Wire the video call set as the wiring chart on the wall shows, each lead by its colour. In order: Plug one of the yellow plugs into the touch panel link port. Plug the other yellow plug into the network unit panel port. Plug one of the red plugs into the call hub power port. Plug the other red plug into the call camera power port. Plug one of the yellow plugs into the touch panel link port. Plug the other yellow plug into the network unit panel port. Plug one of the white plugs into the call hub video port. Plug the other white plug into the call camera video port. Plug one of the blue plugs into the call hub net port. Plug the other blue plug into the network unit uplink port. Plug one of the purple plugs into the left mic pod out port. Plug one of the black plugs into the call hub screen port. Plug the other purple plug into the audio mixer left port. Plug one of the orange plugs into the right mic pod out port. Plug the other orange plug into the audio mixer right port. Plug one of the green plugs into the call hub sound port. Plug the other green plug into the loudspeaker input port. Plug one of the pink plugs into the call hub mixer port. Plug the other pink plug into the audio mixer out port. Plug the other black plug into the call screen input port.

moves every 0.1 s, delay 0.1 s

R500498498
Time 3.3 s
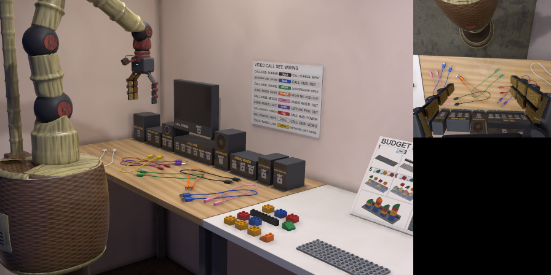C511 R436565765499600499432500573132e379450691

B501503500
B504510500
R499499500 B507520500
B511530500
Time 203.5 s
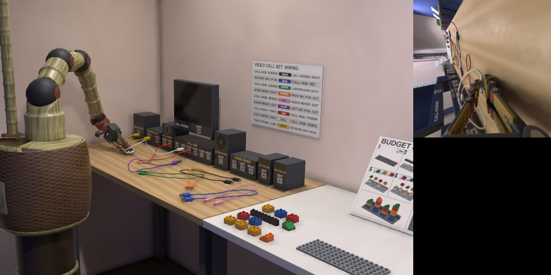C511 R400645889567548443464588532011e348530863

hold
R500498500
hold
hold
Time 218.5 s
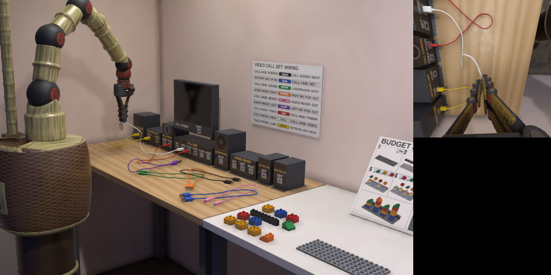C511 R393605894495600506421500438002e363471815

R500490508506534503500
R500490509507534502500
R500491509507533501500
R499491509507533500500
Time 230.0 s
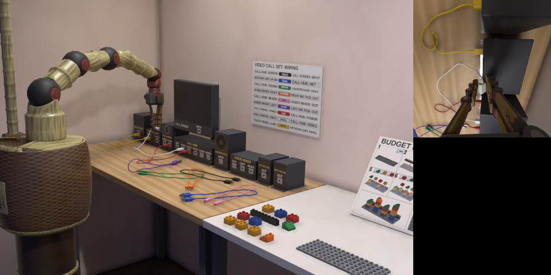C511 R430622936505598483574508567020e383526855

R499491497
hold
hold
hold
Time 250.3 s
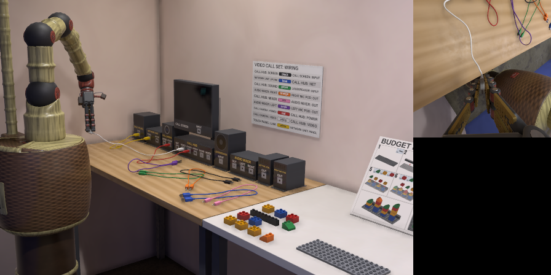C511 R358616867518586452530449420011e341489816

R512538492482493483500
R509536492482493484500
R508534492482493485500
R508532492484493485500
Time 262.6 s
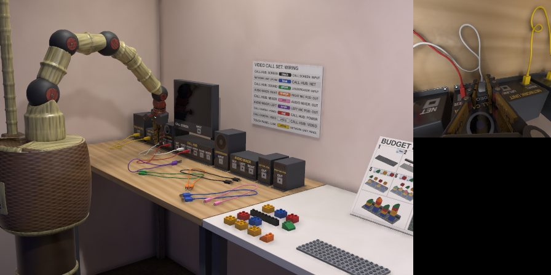C511 R436638912494595531438472573018e390508825

R509498506
R510498507
R509498506
R506497503
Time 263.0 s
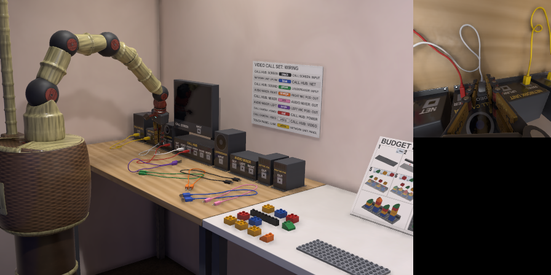C511 R436639912493595530437472573018e391509826

R503497501
R502497500
hold
hold
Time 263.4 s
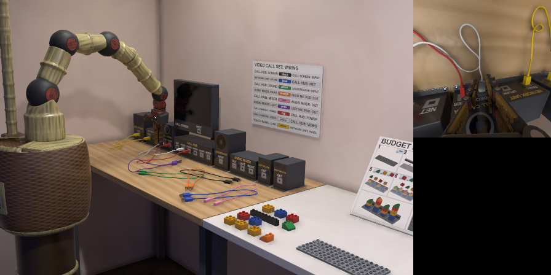C511 R436639912494595531437472573018e390508826

R502496500
hold
R502496500500500501500
R502495500499499503500
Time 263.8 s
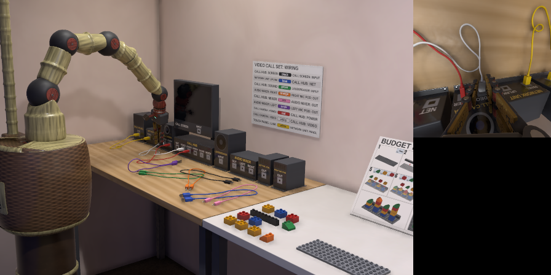C511 R436639912494595531437473573018e390508825

hold
R502496499501500500500
hold
hold
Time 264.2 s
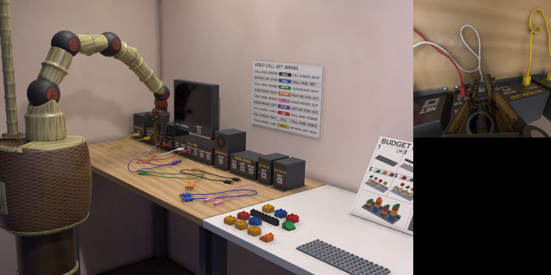C511 R436638912491595529437472573018e391509826

R504496501
R507496503
R509497505
R511497507
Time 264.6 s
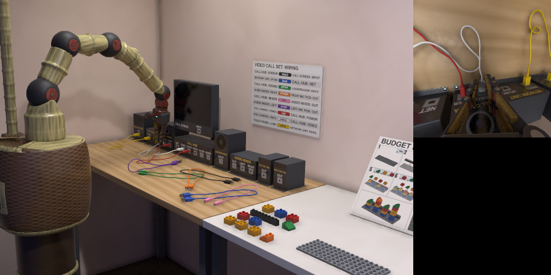C511 R437638912490596528437472573018e392510827

hold
hold
R506497504
R503497501
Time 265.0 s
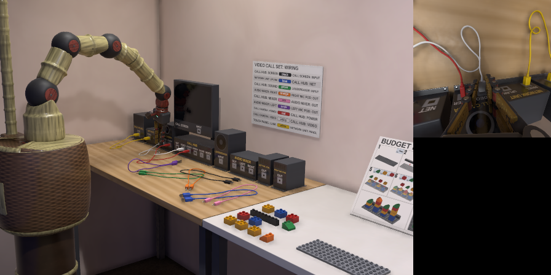C511 R437638913489596527437472573018e392511828

R502496500
hold
hold
R502496500
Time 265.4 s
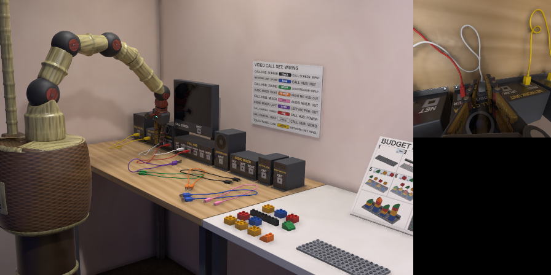C511 R437639912490596528437472573018e391509827

R502496499501501500500
R502495500500500501500
R502495499499499503500
R502495499
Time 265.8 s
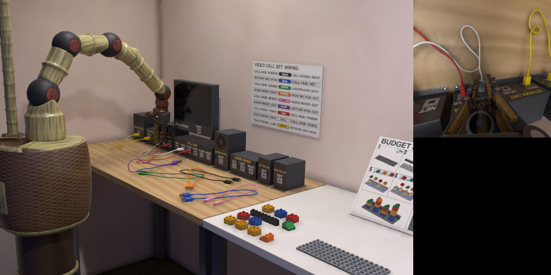C511 R437638913489596527438472573018e392509827

hold
hold
R504496501
R506496503
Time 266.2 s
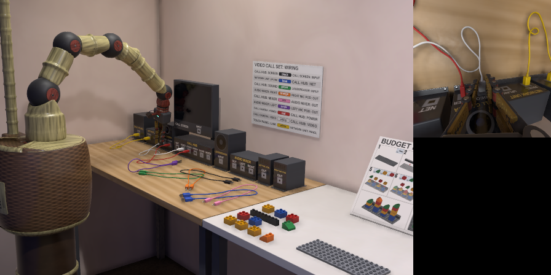C511 R437638913487596526438472573018e393510827

R509496505
R511496507
hold
R510497506
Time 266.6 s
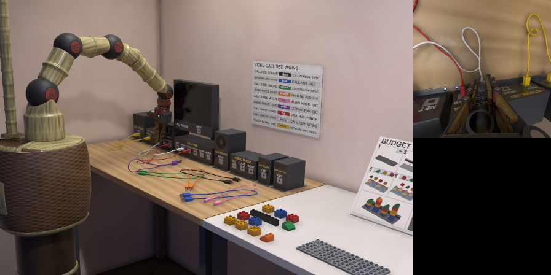C511 R437638913485596524438472573018e394512828

R506497503
R502497501
R501497500
hold
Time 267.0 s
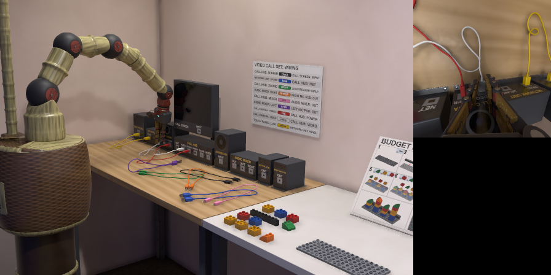C511 R437638913487596525437472573018e393511828

hold
R502496499
R501497499502501499500
R499499499506503494500
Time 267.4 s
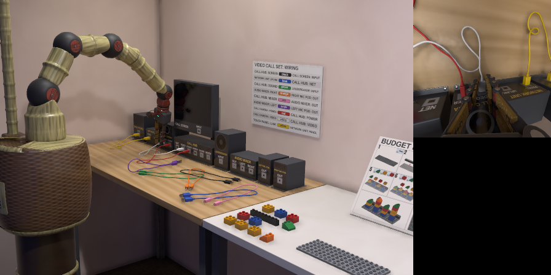C511 R437638913487596526438472573018e393511828

R498500499509504489500
R499499499507503492500
hold
hold
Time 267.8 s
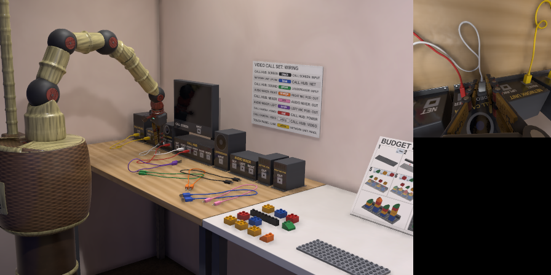C511 R436639912499594534437473573018e388507824

R503498501
R505498503
R507498505
R509498506
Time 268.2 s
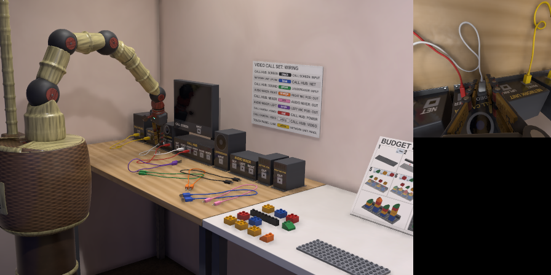C511 R436639912498594533438473573018e389507825

R510498507
R509498506
R505498503
R501498500
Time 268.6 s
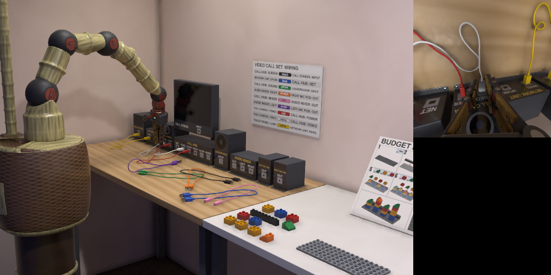C511 R436639913497594533437473573018e390508826

hold
hold
hold
R503495500498499504500
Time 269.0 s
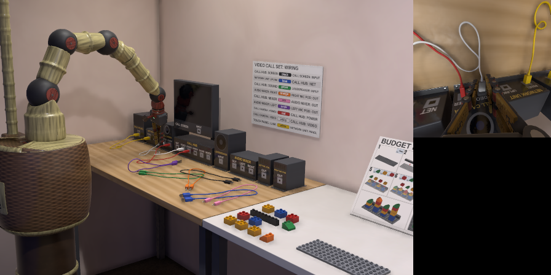C511 R436639913498594533437473573018e389507825

R505493501496498508510
R504494500498498505509
hold
hold
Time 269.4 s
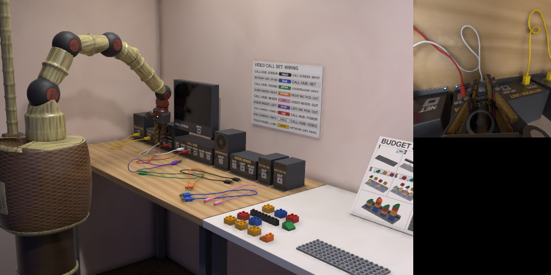C511 R437638913489595528437472573020e392509827

R502497500501501499500
R501498499
R501498499499501498500
R498499499494502493500
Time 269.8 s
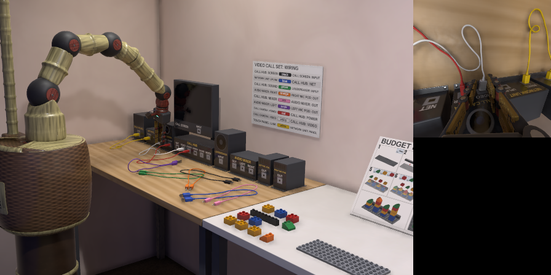C511 R437638913490595528438472573028e392509826

R496500500488503487500
R496500502487503486500
R498500503490503488500
R500499501494502493500
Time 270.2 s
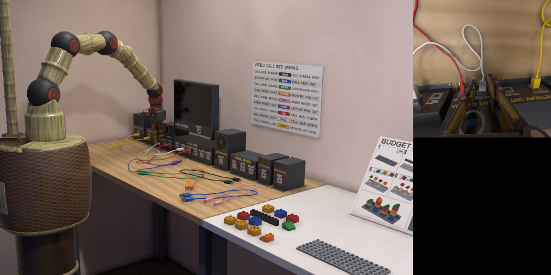C511 R436639914507599514438494578027e386508832

R500498498
hold
hold
hold
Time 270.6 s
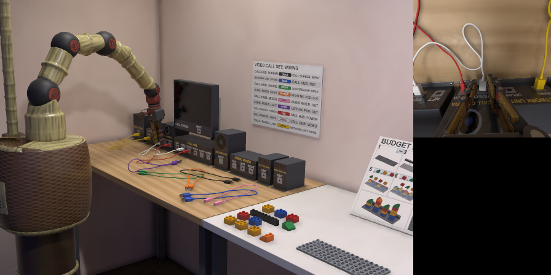C511 R437639914511599510438499579027e384508834

hold
hold
hold
R499498498500499500473
R498499497499499500500
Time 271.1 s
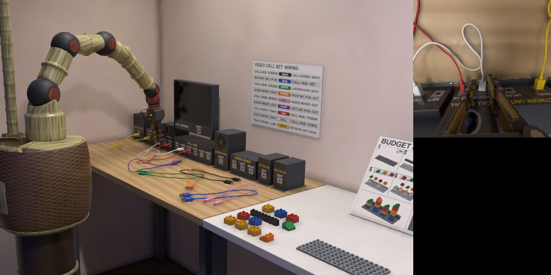C511 R436639914511599510438499579027e384508834

hold
hold
hold
hold
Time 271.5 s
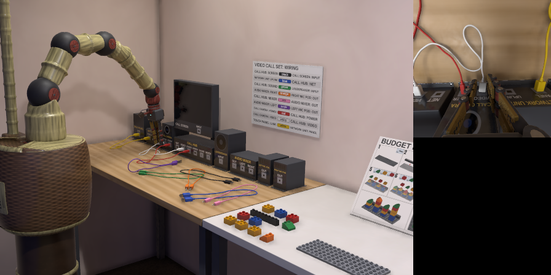C511 R436639914511599509438500578024e384508834

hold
hold
R505497501
R510497503
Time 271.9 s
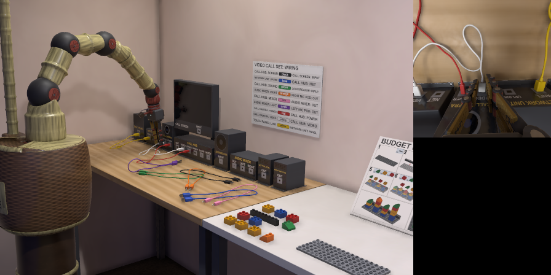C511 R436639914511599509438500578018e384509834

R510497504
R508497503
R502497499
R499497497
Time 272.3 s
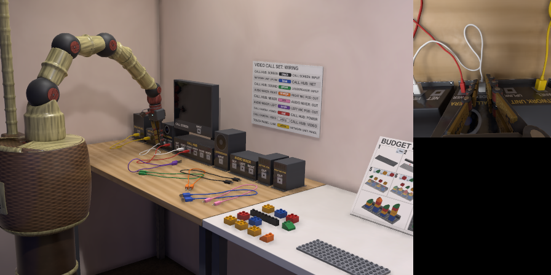C511 R437639914510599508437500578017e385510835

R498497496
hold
hold
R500496497
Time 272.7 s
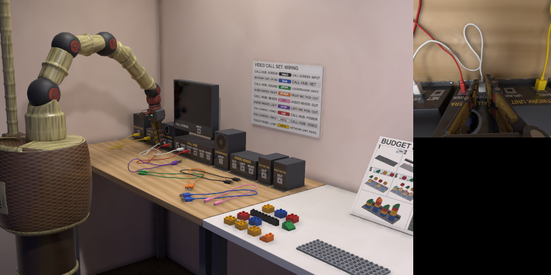C511 R437639914511599509437500578017e384509834

R501496498500501500514
hold
hold
hold
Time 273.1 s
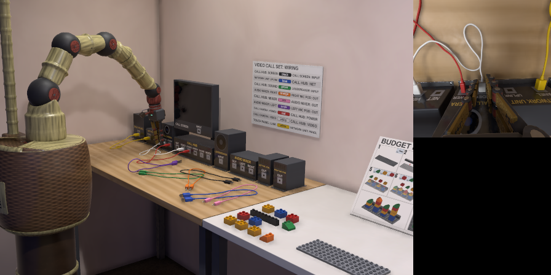C511 R437639914511599509437499578017e385509834

hold
hold
R499497499
R496485496
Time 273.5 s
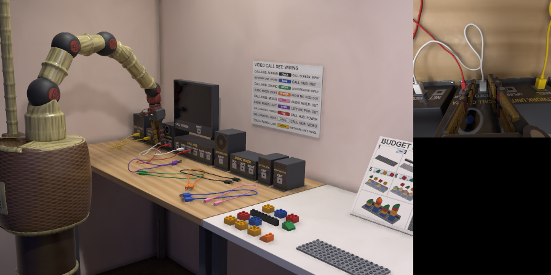C511 R437638914511599509438500578032e385509834

R493470491500501500500
R495456485500504500500
R499452477500509500500
R506460463500518500500
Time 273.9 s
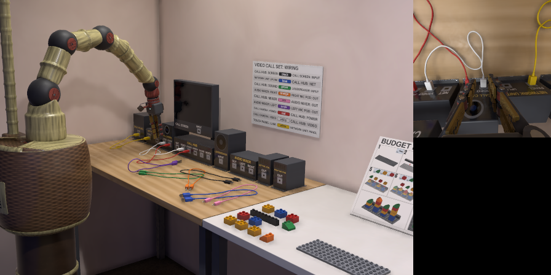C511 R435628911512599509440500580032e381500829

R511474450500527500500
R514487441500532501500
R516495438499533501500
R516499436499534500500
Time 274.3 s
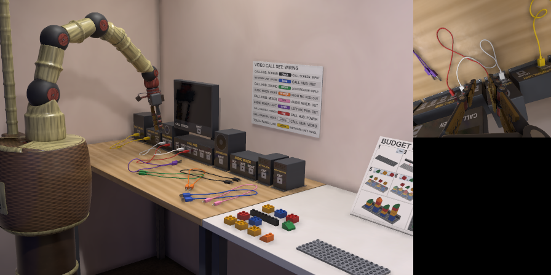C511 R440615891515599506472499596032e379487816

R516500436499534500500
R515499436499534500500
R516499436499535500500
R516499436499535500500
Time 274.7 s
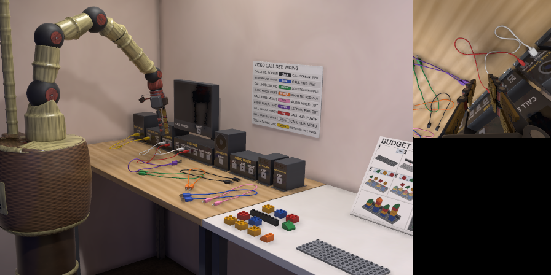C511 R447616864515599498522499598032e380482805

R516499435499534500500
R516499435499534500500
R516500435498534500500
R516500436498535500500
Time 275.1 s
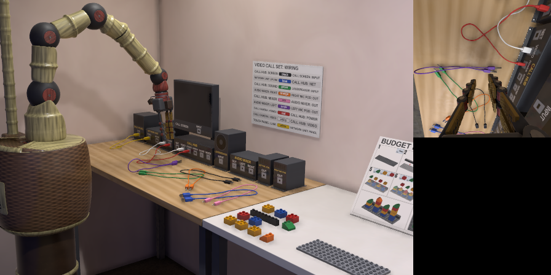C511 R454616837512599491568499574032e383479794

R516499436499535500500
R517499435499534500500
R517499435499534500500
R516499436498534500500
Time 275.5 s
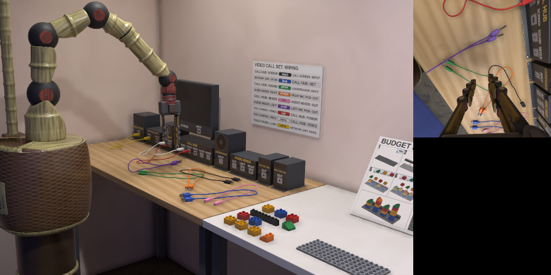C511 R462616810505599485595500531032e387479784

R516499436498534500500
R516499435498534500500
R516499435499534500500
R516499435499534500500
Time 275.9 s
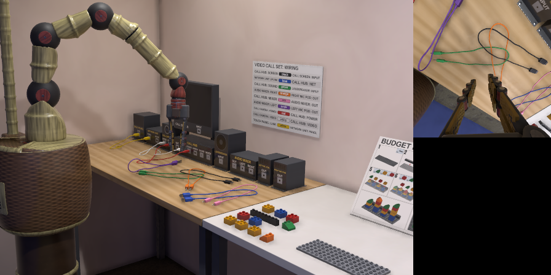C511 R470616779495599484596501474032e396481770

R515499435498534500503
R516499435498534500500
R515501436499534500500
R513512439499532500500
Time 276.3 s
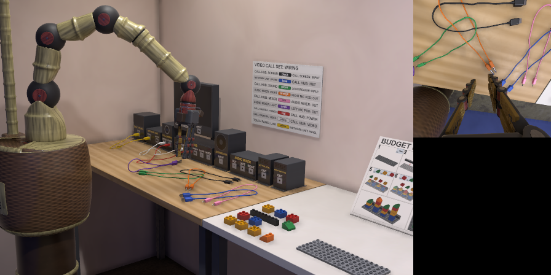C511 R477616755488598487575501434032e403484761

R512524445499529500500
R509534458499522500500
R507536470498515500500
R503530481498510499500
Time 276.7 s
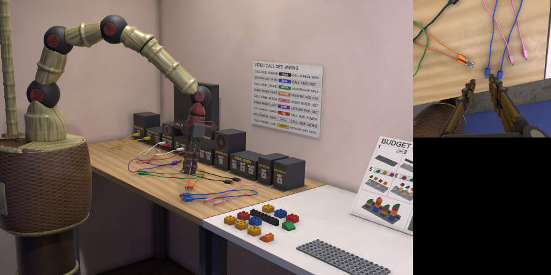C511 R483625732482598494541502409035e413494748

R501521489499507499500
R499510494
R499504498
hold
